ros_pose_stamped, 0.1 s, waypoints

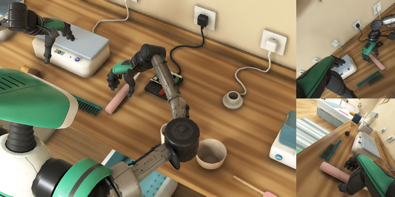R 574 11 37, -16 1 -99, 1 100 1, 50, tips 15 15 124, 21 79 125, 4 80 125, -12 80 122, -27 81 109. L 468 149 257, 0 1 -100, -100 0 0, 96, tips 15 12 123, 21 -106 124, 4 -106 125, -13 -107 122, -28 -104 102. Camera -298 -691 1296, 54 37 -76, 52 -85 -4
right_pose: {position: {x: 0.5741, y: 0.0114, z: 0.0365}, orientation: {x: -0.003, y: -0.997, z: -0.003, w: 0.079}}
right_gripper: {position: 0.0496}
right_thumb: {thumb_x: 0.0151, thumb_y: 0.0148, thumb_z: 0.1241}
right_index: {index_x: 0.0207, index_y: 0.0791, index_z: 0.1254}
right_middle: {middle_x: 0.0040, middle_y: 0.0797, middle_z: 0.1252}
right_ring: {ring_x: -0.0123, ring_y: 0.0803, ring_z: 0.1217}
right_little: {little_x: -0.0274, little_y: 0.0815, little_z: 0.1093}
left_pose: {position: {x: 0.4676, y: 0.1488, z: 0.2569}, orientation: {x: -0.707, y: 0.707, z: 0.004, w: 0.001}}
left_gripper: {position: 0.0960}
left_thumb: {thumb_x: 0.0151, thumb_y: 0.0120, thumb_z: 0.1231}
left_index: {index_x: 0.0211, index_y: -0.1057, index_z: 0.1242}
left_middle: {middle_x: 0.0040, middle_y: -0.1062, middle_z: 0.1253}
left_ring: {ring_x: -0.0125, ring_y: -0.1069, ring_z: 0.1215}
left_little: {little_x: -0.0281, little_y: -0.1044, little_z: 0.1022}

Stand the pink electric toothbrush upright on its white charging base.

right_pose: {position: {x: 0.5749, y: 0.0114, z: 0.0239}, orientation: {x: -0.003, y: -0.997, z: -0.003, w: 0.079}}
right_gripper: {position: 0.0396}
right_thumb: {thumb_x: 0.0151, thumb_y: 0.0198, thumb_z: 0.1241}
right_index: {index_x: 0.0207, index_y: 0.0741, index_z: 0.1254}
right_middle: {middle_x: 0.0040, middle_y: 0.0748, middle_z: 0.1252}
right_ring: {ring_x: -0.0123, ring_y: 0.0743, ring_z: 0.1217}
right_little: {little_x: -0.0274, little_y: 0.0766, little_z: 0.1093}
left_pose: {position: {x: 0.4679, y: 0.1488, z: 0.2561}, orientation: {x: -0.707, y: 0.707, z: 0.000, w: 0.000}}
